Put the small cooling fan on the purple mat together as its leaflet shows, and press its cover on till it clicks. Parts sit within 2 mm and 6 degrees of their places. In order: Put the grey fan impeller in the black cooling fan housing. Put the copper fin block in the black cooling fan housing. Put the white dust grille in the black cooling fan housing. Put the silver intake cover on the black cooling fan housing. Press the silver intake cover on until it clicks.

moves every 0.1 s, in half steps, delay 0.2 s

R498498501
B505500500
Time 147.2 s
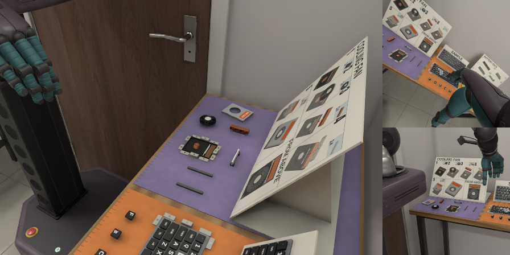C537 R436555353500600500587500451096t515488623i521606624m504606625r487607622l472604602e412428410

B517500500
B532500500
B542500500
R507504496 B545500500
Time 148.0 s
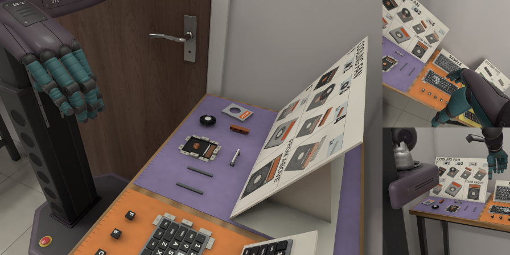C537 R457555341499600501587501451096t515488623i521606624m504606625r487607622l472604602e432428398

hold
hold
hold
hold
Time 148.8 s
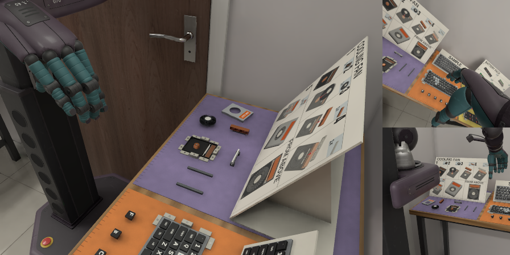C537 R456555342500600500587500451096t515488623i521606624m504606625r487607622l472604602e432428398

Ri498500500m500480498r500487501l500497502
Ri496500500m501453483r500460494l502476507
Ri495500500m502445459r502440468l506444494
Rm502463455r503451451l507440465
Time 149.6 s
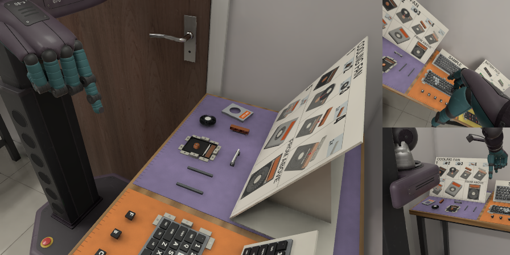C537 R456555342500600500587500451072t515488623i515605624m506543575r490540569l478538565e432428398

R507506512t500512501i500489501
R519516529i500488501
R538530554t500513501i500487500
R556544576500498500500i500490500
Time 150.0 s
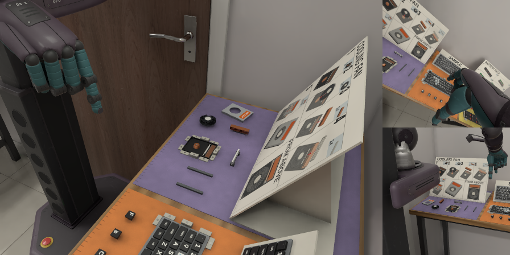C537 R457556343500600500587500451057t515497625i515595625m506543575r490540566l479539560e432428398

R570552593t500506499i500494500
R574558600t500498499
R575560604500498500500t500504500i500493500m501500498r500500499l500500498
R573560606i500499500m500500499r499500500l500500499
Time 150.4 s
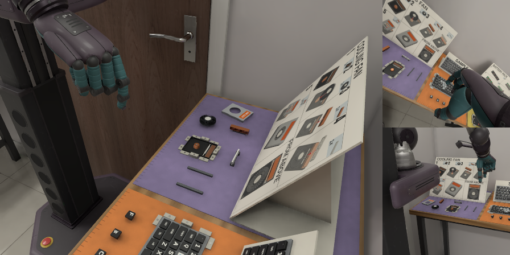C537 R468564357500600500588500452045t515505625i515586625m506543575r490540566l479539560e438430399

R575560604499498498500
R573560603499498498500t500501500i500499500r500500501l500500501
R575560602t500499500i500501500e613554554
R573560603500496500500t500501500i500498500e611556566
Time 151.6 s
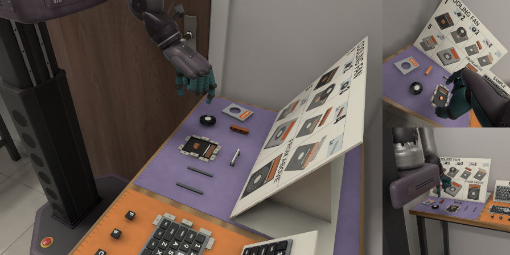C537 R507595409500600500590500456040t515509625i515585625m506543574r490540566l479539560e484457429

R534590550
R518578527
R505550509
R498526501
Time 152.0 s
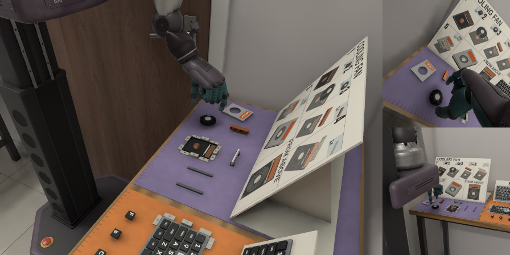C537 R515610419500600500590500456040t515509625i515585625m506543574r490540566l479539560e492471439

hold
hold
hold
R499498498
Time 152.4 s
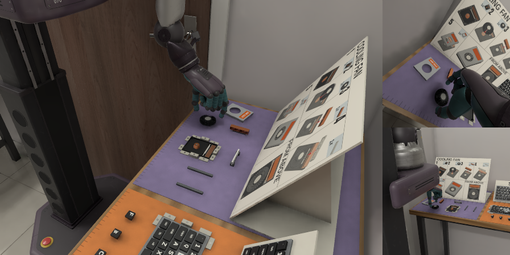C537 R515614419500600500590500456040t515509625i515585625m506543574r490540566l479539560e493475439

hold
hold
R496496498
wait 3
R495502491500498500500
R493506485
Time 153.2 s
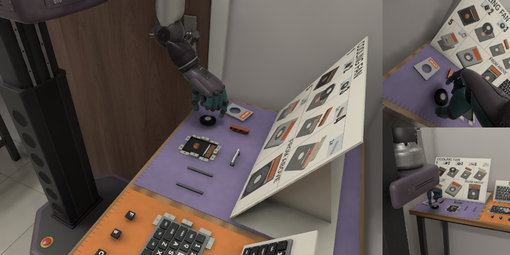C537 R515613419500600500590500456040t515509625i515585625m506543574r490540566l479539560e493475439

R493514485
R495520491
R496522495
R496522498
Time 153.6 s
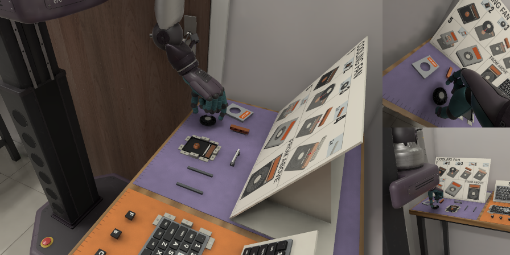C537 R514615417500600500590500457040t515509625i515585625m506543574r490540566l479539560e494477437

hold
hold
R497502500
hold
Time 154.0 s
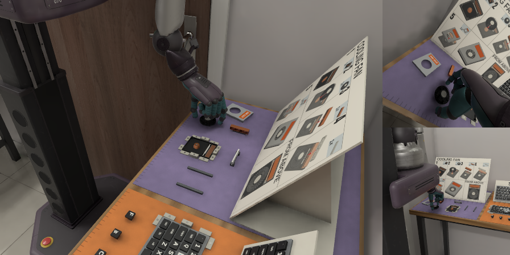C537 R514618417500600500590500457040t515509625i515585625m506543574r490540566l479539560e495480436

hold
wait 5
Rt500503500i500495500
hold
Rt500503500i500495500
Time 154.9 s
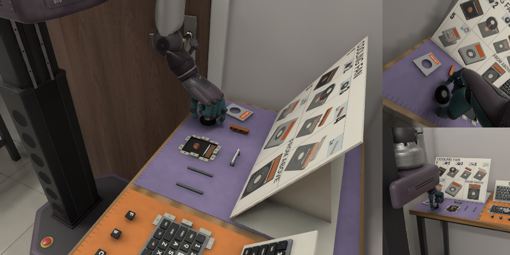C537 R514618417500600500590500457039t515509625i515583625m506543574r490540566l479539560e495480436

Rt500503500i500495500
Rt500503500i500495500
Rt500503500i500495500
Rt500504500i500495500
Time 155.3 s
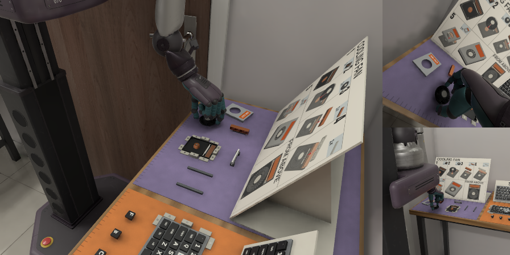C537 R514618417500600500590500457032t515513625i515577625m506543574r490540566l479539560e495480436

Rt500499500i499500500
Rt500504499i500497499r500500499l500500499
Rt501508499i501492499m501500497r500500497l500500497
Rl501500497
Rt500509499i500491499m500500497r500500497
R497496500i500491499m500500497r500500497l501501498
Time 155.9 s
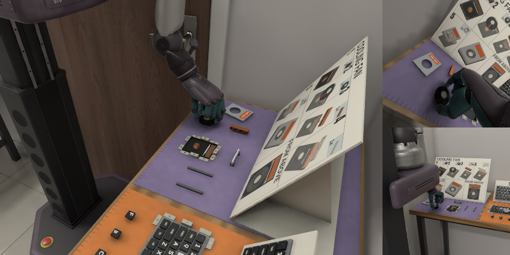C537 R514618417500600500590500457029t515515624i515574625m506543572r490540564l478539558e495480436

R497488500t500510499m500500497r500500497l500500498
R496478498m500500497r500500497l500500498
R495466497m500500497r500500497l500500498
R492460481
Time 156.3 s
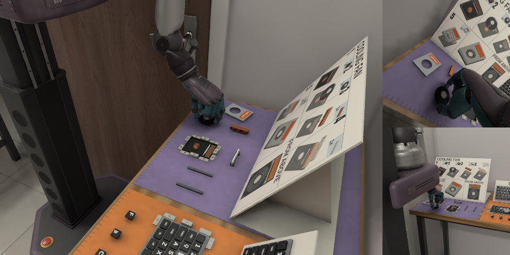C537 R514618417500600500590500457028t515515624i515574626m506543568r490540561l479540555e494479436

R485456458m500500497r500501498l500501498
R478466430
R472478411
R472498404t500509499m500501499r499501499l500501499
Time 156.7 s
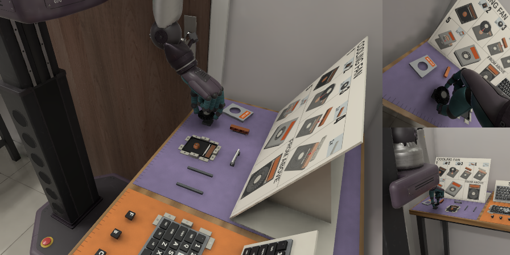C537 R513612415500600500590500457028t515516624i515574626m506543565r490540558l479540553e493474434

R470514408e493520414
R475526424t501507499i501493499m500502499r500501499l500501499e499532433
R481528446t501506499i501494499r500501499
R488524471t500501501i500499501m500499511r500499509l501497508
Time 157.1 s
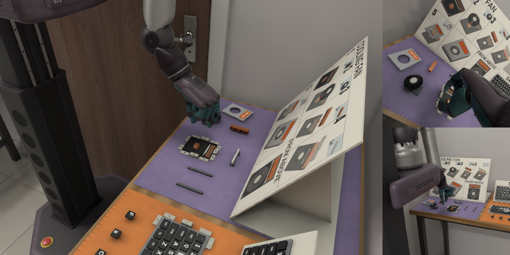C537 R508611398500600500590500457016t515524623i516565624m506544563r490541557l478542552e491474417

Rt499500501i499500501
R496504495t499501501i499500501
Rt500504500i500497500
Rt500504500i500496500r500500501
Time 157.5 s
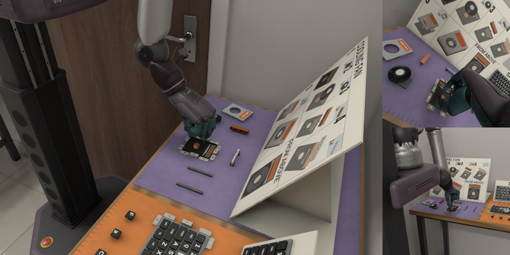C537 R507615393500600500590500457011t515527624i515562625m506543573r490540565l479539559e491477414

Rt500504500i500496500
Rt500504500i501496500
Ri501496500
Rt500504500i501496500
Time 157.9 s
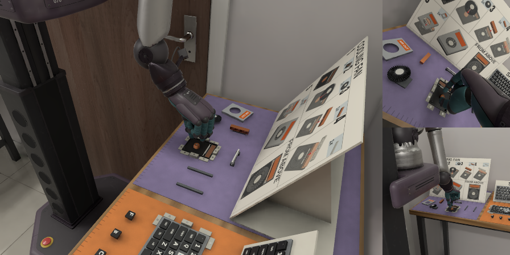C537 R507615393500600500590500457005t515531624i516559625m506543574r490540566l479539559e491477414

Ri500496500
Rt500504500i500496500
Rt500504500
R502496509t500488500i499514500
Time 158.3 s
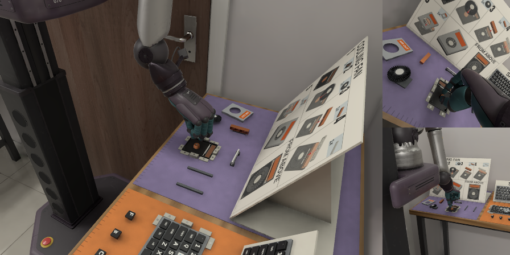C537 R507615393500600500590500457000t515536624i517554625m506543574r490540566l479539559e491477414

R509492526t500475500i499527500
R519488554t500474500i499530499
R531486584
R539488606
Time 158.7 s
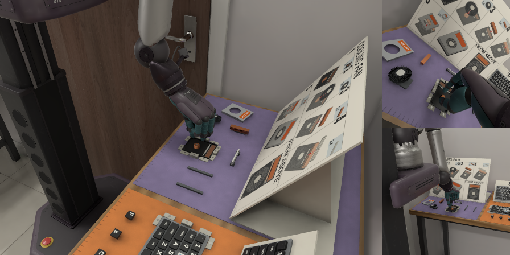C537 R508614395500600500590500457022t515521625i516571626m506544574r490540566l479539559e492476417

R544492615500502500500t500497500i500502500
R541500604
R531504584
R518506556
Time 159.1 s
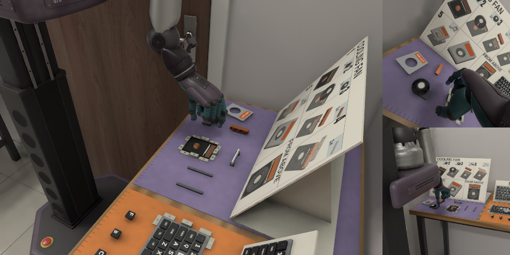C537 R513613409500600500590500457039t515510624i515584625m506544574r490540566l479539559e493474430

hold
hold
R498498501
hold
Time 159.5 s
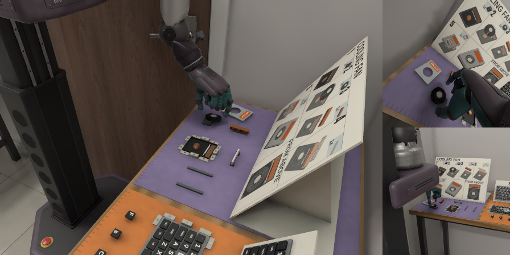C537 R518614421500600500590500456040t515509624i515584625m506544574r490540566l479539559e493475441

hold
R498504501491500502500
R501510504484500506500
R501516507476500509500
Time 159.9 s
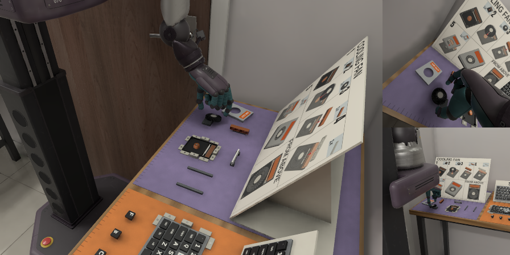C537 R518614421499600499590500456040t515509624i515584625m506544574r490540566l479539559e493475442

R501518507475500511500
R498520504476500512500
R500518503478500511500
R498514501
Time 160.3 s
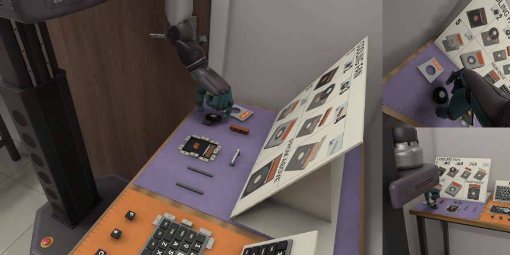C537 R518617422494599486590500456040t515509624i515584625m506544574r490540566l479539559e492480458

hold
R497502505
hold
hold
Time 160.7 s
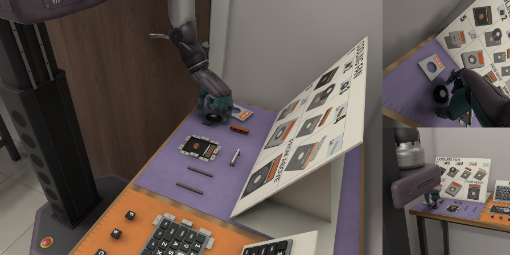C537 R518618420491598480590500456040t515509624i515584625m506544574r490540566l479539559e490483466

hold
Re502500496
Re508494469
Re515486443
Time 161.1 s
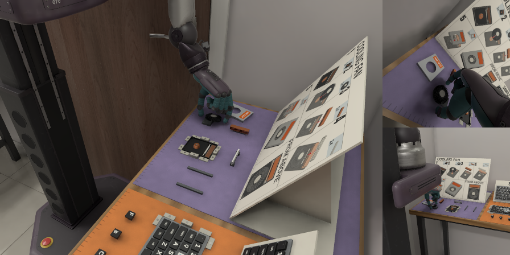C537 R518618420491597480590500456040t515509624i515584625m506544574r490540566l479539559e490483466

Re520482418
R501500494500500500500e521486404
R499500493e517488408
Re510492434
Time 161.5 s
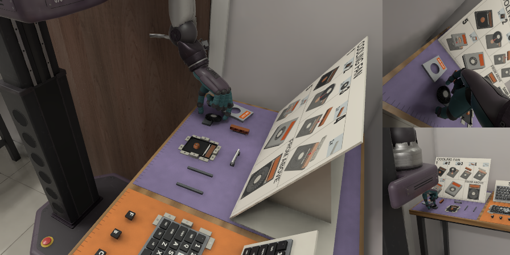C537 R518619423490597479590500457040t515509624i515584625m506544574r490540566l479539559e493481456

hold
hold
hold
hold
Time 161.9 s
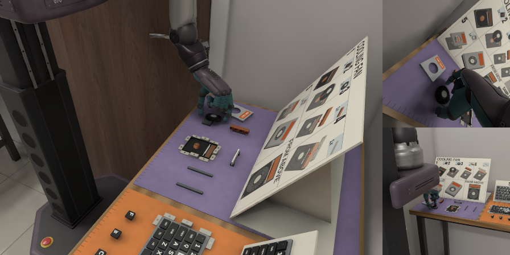C537 R518619422491597479590499456040t515509624i515584625m506544574r490540566l479539559e494480447

Rt500506500i500494500
hold
Ri500495500
Rt500503500i500495500
Rt500503500i500495500
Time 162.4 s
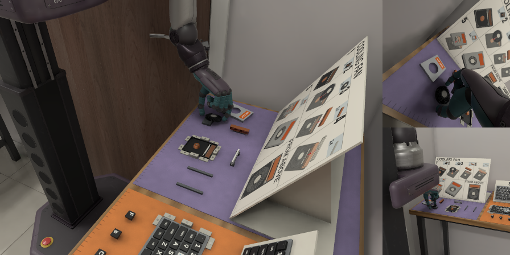C537 R518619422491597479590499456033t515514624i515579625m506544574r490540566l479539559e494480447

Rt500503500
R497492500t500501500i500499500
R496482498t500505499i500495499m500500499r500500499l500501499
R495464494t501508499i501492499m500500497r500500497l501500497
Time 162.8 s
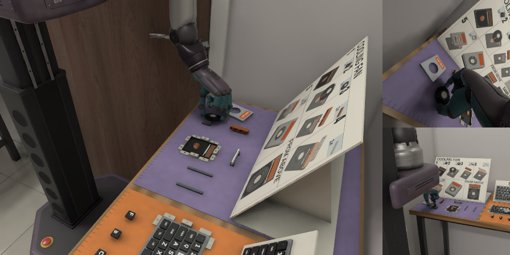C537 R518618422491597479590499456029t515515625i515576625m506544574r490540566l479539559e494480447

R491450484503500500500l501500497
R480450454509500495500t501509499i501492499m500500497r500500497l501500497
R466460422515500493500m500500497r500500497l500500497
R454478395521500490500t500509499i500492499m500500497r500500497
